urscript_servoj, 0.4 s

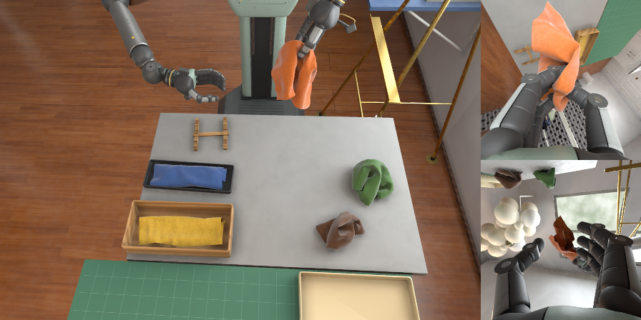R joints 83 69 -97 104 1 39 -11, 587 -142 998, 25 96 -9, -97 25 1, 49, tips 0 -34 145, 23 32 147, 0 33 147, -23 33 147. L joints 134 38 -100 87 -68 30 -33, 624 115 1193, 39 -46 -79, 90 0 44, 0, tips 0 7 145, 23 7 143, 0 -11 150, -23 8 143. Torso joints 607. Base. Camera 1421 11 1870, -54 -6 -84, -5 100 -4
servoj([1.4451, 1.2002, -1.6862, 1.8225, 0.0181, 0.6810, -0.1982]) # right
rq_move(155) # right
set_thumb([0.000, -0.034, 0.145]) # right
set_index([0.023, 0.032, 0.147]) # right
set_middle([0.000, 0.033, 0.147]) # right
set_ring([-0.023, 0.033, 0.147]) # right
servoj([2.3329, 0.6661, -1.7375, 1.5257, -1.1918, 0.5302, -0.5731]) # left
rq_move(255) # left
set_thumb([0.000, 0.007, 0.145]) # left
set_index([0.023, 0.007, 0.143]) # left
set_middle([0.000, -0.011, 0.150]) # left
set_ring([-0.023, 0.008, 0.143]) # left
set_torso([0.607])
set_base([0.000, 0.000, 0.0000])

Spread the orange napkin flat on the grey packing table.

servoj([1.4462, 1.2032, -1.6858, 1.8262, 0.0176, 0.6808, -0.1986]) # right
rq_move(154) # right
set_thumb([0.000, -0.035, 0.145]) # right
set_middle([0.000, 0.032, 0.147]) # right
servoj([2.3348, 0.6681, -1.7355, 1.5302, -1.1927, 0.5291, -0.5702]) # left
set_thumb([0.000, -0.009, 0.137]) # left
set_index([0.023, 0.008, 0.143]) # left
set_middle([0.000, 0.008, 0.142]) # left
